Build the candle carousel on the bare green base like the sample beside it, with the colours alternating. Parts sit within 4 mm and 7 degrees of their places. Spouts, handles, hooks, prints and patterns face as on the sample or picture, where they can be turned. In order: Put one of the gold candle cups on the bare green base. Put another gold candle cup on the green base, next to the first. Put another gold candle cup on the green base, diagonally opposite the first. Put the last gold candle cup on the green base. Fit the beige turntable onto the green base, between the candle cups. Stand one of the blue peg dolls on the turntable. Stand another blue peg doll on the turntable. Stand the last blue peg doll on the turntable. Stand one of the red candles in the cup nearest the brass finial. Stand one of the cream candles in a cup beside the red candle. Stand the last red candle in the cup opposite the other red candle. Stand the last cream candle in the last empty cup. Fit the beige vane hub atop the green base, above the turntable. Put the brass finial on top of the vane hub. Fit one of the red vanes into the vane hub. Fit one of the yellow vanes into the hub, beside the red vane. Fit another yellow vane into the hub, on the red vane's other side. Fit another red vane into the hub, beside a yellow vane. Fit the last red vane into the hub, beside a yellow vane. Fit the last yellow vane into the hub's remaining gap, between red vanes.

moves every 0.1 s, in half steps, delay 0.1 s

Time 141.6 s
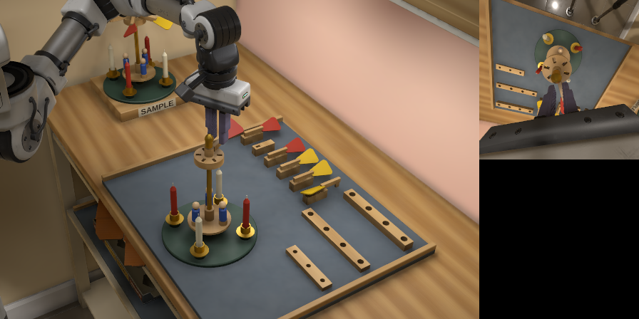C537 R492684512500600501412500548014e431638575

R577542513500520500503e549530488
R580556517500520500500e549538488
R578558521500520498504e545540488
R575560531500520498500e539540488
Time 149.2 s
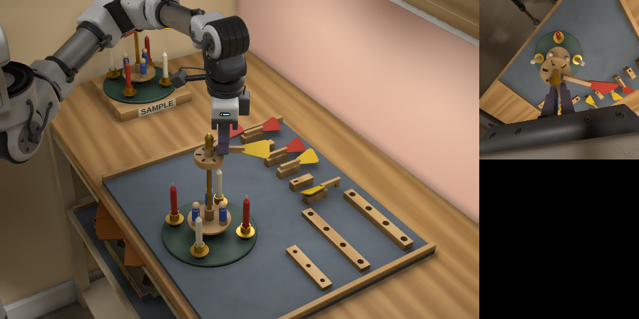C537 R494686506499600500497500600007e439645574

R500512500
R500514500
R502516502
R502516502
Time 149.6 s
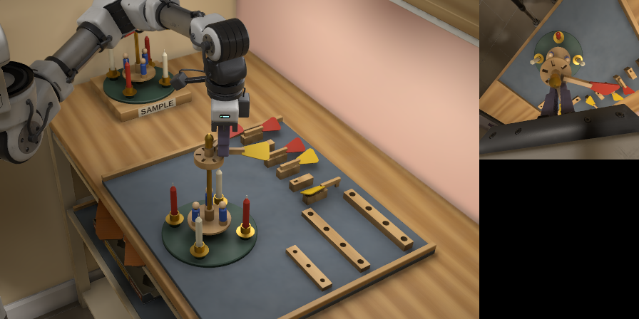C537 R494688506499600500497500600007e439646574

R500514500
hold
hold
R500504500e498496500
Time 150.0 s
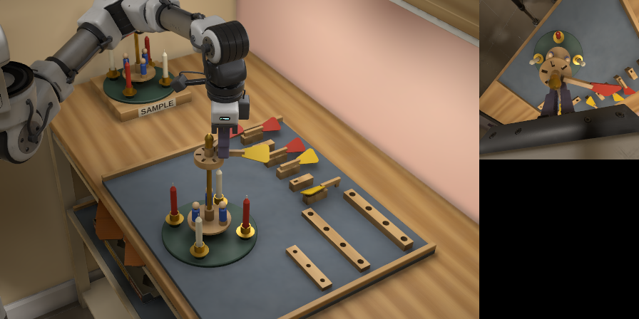C537 R494688506499600500497500600007e439647574

R500502500500500500510e498492498
R500500500500500500507
hold
hold
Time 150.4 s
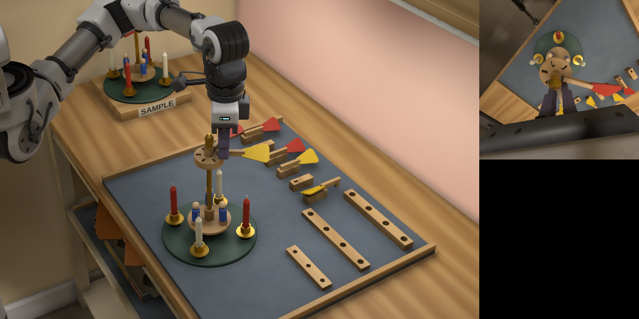C537 R494688506499600500497500600017e439646574

R500498502
R500482500
R502466504500498500500
R516466525500492500500
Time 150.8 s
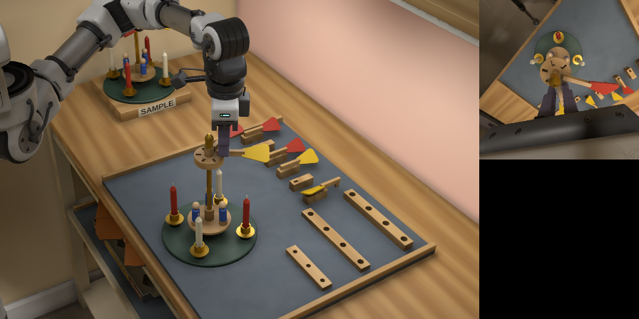C537 R494686506499600500496500600014e439645574

R534476547500484500503e488490503
R548498568500478500500e488498505
R555518579500476500500e491510509
R560528585502474500500e497518508
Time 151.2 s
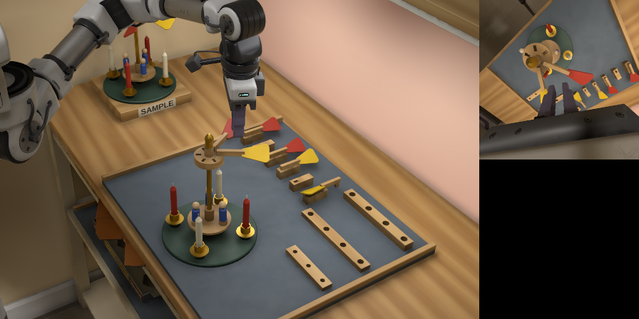C537 R502683517499600499483500599014e437643574

R560530585502474498505e501518506
R560534585502474498500e504518504
R558536583500474498500e508516501
R555546577500476498500
